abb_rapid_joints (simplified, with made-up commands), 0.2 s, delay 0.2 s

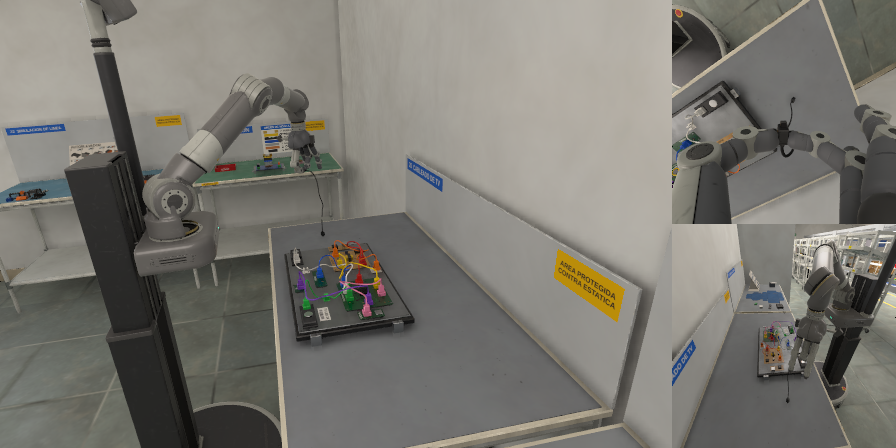R joints -23 47 46 70 -59 87 -12, 504 505 326, 3 4 -100, 59 81 5, 7, tips 0 -17 157, 30 94 176, 0 13 159, -30 94 176. Torso joints 882. Base. Camera 302 -1188 739, 18 92 -36, 98 -21 -6
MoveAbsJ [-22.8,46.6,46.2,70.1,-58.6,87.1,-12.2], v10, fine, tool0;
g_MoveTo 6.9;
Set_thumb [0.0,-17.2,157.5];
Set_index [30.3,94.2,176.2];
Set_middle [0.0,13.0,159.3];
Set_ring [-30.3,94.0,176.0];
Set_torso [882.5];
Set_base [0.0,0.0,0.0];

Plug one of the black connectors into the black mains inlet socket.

g_MoveTo 0.0;
Set_thumb [0.0,-12.9,155.1];
Set_index [30.3,94.9,176.2];
Set_middle [0.0,5.7,155.3];
Set_ring [-30.3,94.1,176.0];
